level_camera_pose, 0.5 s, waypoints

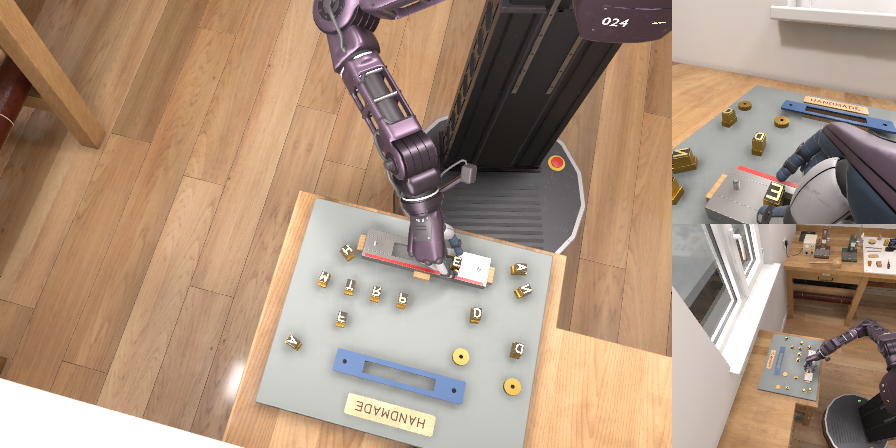R 196 1011 307, 56 81 -17, -28 -1 -96, 16, tips 14 19 105, 13 58 106, 5 38 53, -8 35 47, -18 35 43. Base. Camera 1071, 0 94 35, 100 0 0
R549753327556581483472499404016t500500500i500500500m500500500r500500500l500500500 B500500500

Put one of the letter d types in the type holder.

R554748314555583489481499402024t499495500i499506500m500499509r500499507l501498505
